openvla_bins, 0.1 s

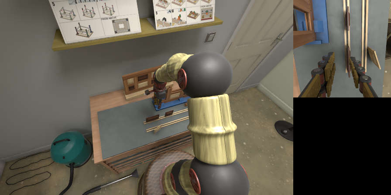R 83 51 907, 2 61 79, 32 75 -58, 31. Camera 947, 0 -61 -79

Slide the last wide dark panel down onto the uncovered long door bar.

122 140 133 128 128 128 61
